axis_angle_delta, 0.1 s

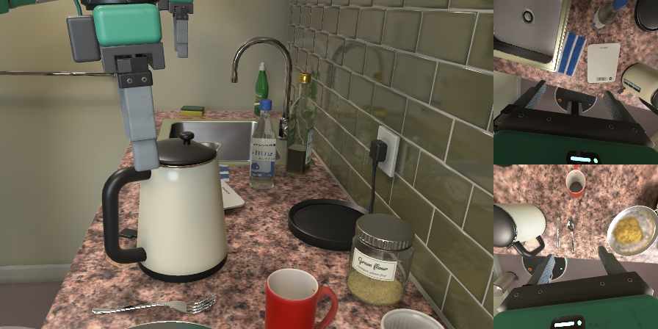R 493 -441 279, 6 2 -100, 13 -99 -1, 84. L 569 104 308, 0 0 -100, 0 -100 0, 110. Camera 509 -831 403, 21 91 -36, 98 -21 3

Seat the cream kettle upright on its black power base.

right position: -1.2 4.9 -1.3; rotation: 0.10 -0.37 0.92 6.5; gripper: 7.3
left position: 0.0 0.0 0.0; rotation: -0.64 -0.76 -0.11 0.1
